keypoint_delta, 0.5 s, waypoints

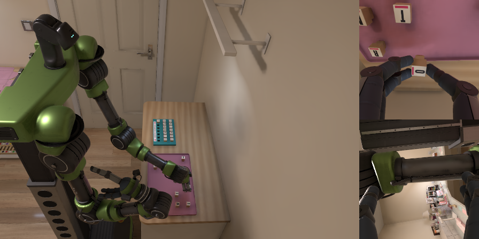R -208 829 515, -97 11 23, 10 99 -3, 126, tips 0 -75 146, 12 74 147, -12 74 147. L 179 1329 828, 31 95 -3, 8 1 100, 17, tips 0 17 144, 12 -17 146, -12 -17 146. Base. Camera 1410, 7 69 72, 100 -10 0

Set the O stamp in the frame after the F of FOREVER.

R500500501499500500499500500 L461515668594440481584454515t500489496i500509497m500509496 B500500500
